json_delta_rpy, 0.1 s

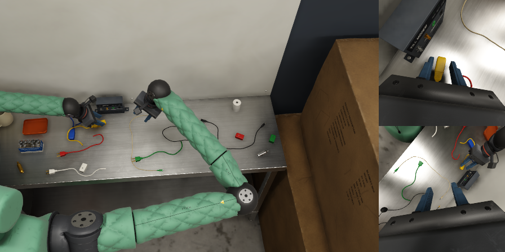R 617 -403 268, 9 40 -91, 48 78 39, 46. L 747 -179 40, 22 -48 -85, -92 -39 -1, 39. Camera -291 -546 1624, 53 -4 -85, -4 -100 2

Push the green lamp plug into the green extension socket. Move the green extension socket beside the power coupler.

{"right": {"position": {"x": -0.5, "y": -0.2, "z": 0.2}}, "left": {"position": {"x": -10.4, "y": -1.7, "z": 22.5}, "rotation": {"roll": 1.3, "pitch": -2.1, "yaw": 3.8}}}
